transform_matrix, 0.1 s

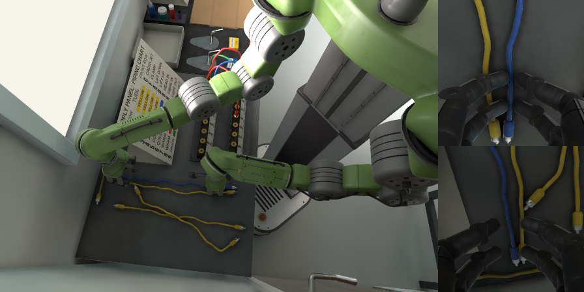R 579 -274 868, -3 5 -100, 79 61 1, 22, tips 18 -19 146, 18 19 147, -18 19 146, -18 -19 146. L 342 -65 814, 1 0 -100, -64 -77 -1, 5, tips 18 11 146, 18 -10 146, -18 -11 146, -18 11 146. Base. Camera 500 122 1776, -25 -30 -92, -80 59 3
right matrix: -0.613 0.789 -0.030 0.579 0.788 0.614 0.047 -0.274 0.056 0.005 -0.998 0.868; gripper: 0.022; thumb: 0.018 -0.019 0.146; index: 0.018 0.019 0.147; middle: -0.018 0.019 0.146; ring: -0.018 -0.019 0.146
left matrix: 0.770 -0.639 0.006 0.342 -0.639 -0.770 0.003 -0.065 0.003 -0.006 -1.000 0.814; gripper: 0.005; thumb: 0.018 0.011 0.146; index: 0.018 -0.010 0.146; middle: -0.018 -0.011 0.146; ring: -0.018 0.011 0.146
base: 0.000 0.000 0.000

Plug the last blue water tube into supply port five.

right matrix: -0.613 0.789 -0.031 0.579 0.788 0.614 0.048 -0.274 0.057 0.004 -0.998 0.868
left matrix: 0.769 -0.639 0.007 0.343 -0.639 -0.769 0.005 -0.065 0.002 -0.009 -1.000 0.812; gripper: 0.009; thumb: 0.018 0.011 0.147; index: 0.018 -0.012 0.147; middle: -0.018 -0.013 0.147; ring: -0.018 0.011 0.147
